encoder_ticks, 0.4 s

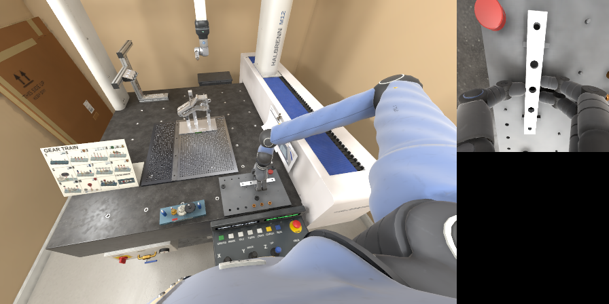R joints 85 53 -125 115 -54 -19 -26, 565 -340 8, 1 0 -100, -99 12 -1, 19, tips 0 -22 157, 15 20 159, -15 20 159. Torso joints 924. Base. Camera 132 -31 875, 63 -18 -75, -28 -96 0
3011,2650,623,3351,1434,1833,1749,19,0,-22,157,15,20,159,-15,20,159,924,0,0,2048

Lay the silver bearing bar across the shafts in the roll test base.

3013,2651,624,3353,1432,1833,1751,4,0,-15,154,15,13,157,-15,13,157,924,0,0,2048
